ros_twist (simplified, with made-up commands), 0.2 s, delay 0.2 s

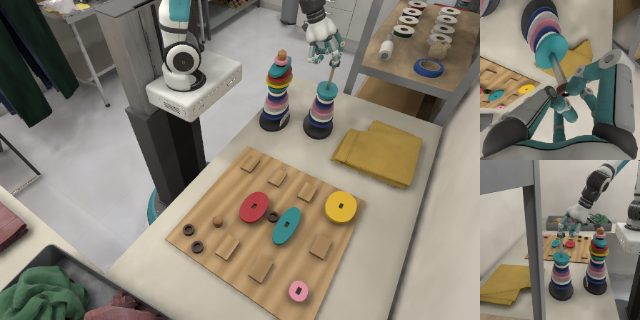R 458 323 297, 46 5 -89, 89 1 46, 47, tips 0 28 100, 26 -8 108, 21 20 147, -25 28 148, -26 -8 108. Base. Camera 719 -626 842, -37 54 -76, 83 56 0

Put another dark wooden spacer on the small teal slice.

twist: {linear: {x: -0.002, y: 0.003, z: -0.098}, angular: {x: 0.05, y: -0.01, z: 0.00}}
gripper: {position: 0.032}
thumb: {thumb_x: 0.000, thumb_y: 0.000, thumb_z: 0.000}
index: {index_x: 0.000, index_y: 0.000, index_z: 0.000}
middle: {middle_x: 0.000, middle_y: 0.000, middle_z: 0.000}
ring: {ring_x: 0.000, ring_y: 0.000, ring_z: 0.000}
little: {little_x: 0.000, little_y: 0.000, little_z: 0.000}
cmd_vel: {linear: {x: 0.000, y: 0.000}, angular: {z: 0.00}}
